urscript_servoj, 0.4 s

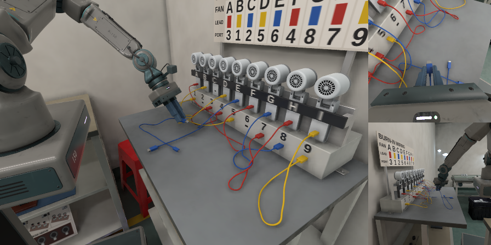R joints -79 62 -59 127 56 18 37, 470 98 886, 35 -45 -82, -78 -63 1, 15. Torso joints 583. Camera 310 -468 1173, 26 85 -46, 94 -32 -7
servoj([-1.3849, 1.0883, -1.0262, 2.2252, 0.9783, 0.3059, 0.6403])
rq_move(221)
set_torso([0.583])

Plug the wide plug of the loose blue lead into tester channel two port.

servoj([-1.1587, 0.7781, -0.6933, 2.1967, 0.7794, -0.0712, 0.2298])
rq_move(255)
